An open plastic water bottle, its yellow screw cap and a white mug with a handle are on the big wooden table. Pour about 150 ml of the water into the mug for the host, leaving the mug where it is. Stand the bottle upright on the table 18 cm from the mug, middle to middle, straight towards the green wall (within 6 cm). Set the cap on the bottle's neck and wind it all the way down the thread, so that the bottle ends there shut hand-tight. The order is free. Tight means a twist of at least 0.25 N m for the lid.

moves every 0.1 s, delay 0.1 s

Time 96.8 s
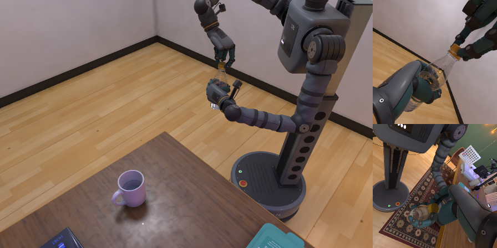C542 R538631485500600500573500432022t509528624i524562625m505567625r490543556l478542551e549573550 L540660492538522590591510460025t515476622i521432624m504438624r487432621l473424609e606666431

R497500499500504500500
R497500499500503500500
R498501498500500500500t517536485i497483493 L499501499500500500500t502475494
hold
hold
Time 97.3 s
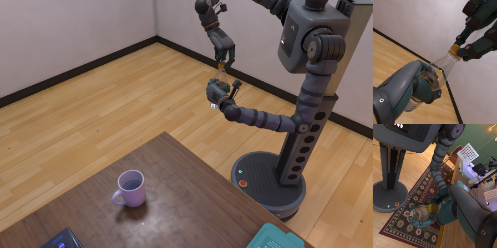C542 R538631485500600500572500431022t510527624i524561625m505566625r490543556l478542551e549573550 L540659492539521590590510458025t514476622i521432624m504438624r487432621l473424609e606666431

hold
hold
Rt516535486m501482492
Rt509517496i498492498m501491497
Rt499500500i500501500m499500500
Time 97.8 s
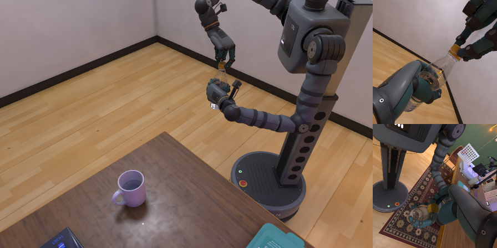C542 R538631485500600500572500431022t511527624i525561625m506567625r490543556l478542551e549573550 L540659492539521590590510459026t514476622i521432624m504438624r487432621l473424609e606666431

Rt500499500m499501500 Lt503474493i499515497m501505498l500503500
Rt501499500i500501500m499501500
R498502499t502499500i500502500m500502500
Rt502498500i500503500m499503500
Rt503492500i500511500m500508500r500499502l500500502
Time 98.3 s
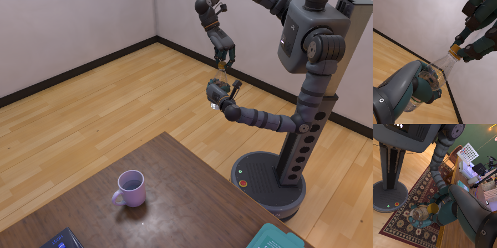C542 R538631485500600500572500430029t511524624i525565626m505570626r490543556l478542551e549572551 L540659492538521590591511459026t515476622i521432625m505438624r487432621l472424609e606666431

Rt504490500i499514500m501511500r500498506l500499503
Rt503493500i499510500m502507500r500499504l501497504
Rt502498500m501502500r500497504l501498505
Rr500498504l500500503
Rl500500503
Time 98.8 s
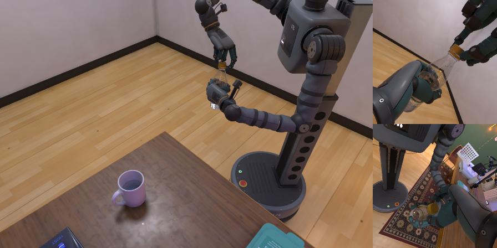C542 R538631485500600500572500430048t515515624i524577626m506578626r490539563l478539557e549572551 L540659492538522590591511460026t515476622i521432625m505438624r487432621l472424609e606666431

hold
Rr500501502
Rl501500501
hold
Rt500501500i500499500m500499500 Lt504474494r500505498
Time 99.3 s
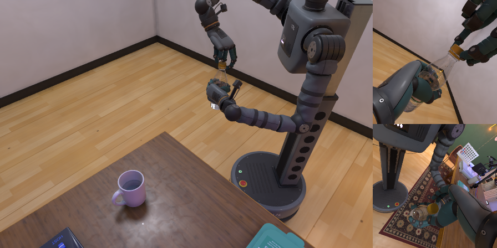C542 R538631485500600500572500430047t515516624i524577626m506578626r490540566l479539559e549572551 L540659492538522590591511460026t515476622i521432625m505438624r487432621l472424609e606666431

R497501497t500503500i500498500m500498500
R497501496t501510499i499495499m500495499r500500499l500500499
R497501496t500505500i500494500m500494500r500500501l500500501
Rt500504500i500495500l500500501
Rt500498500i500496500m501495500r500500501
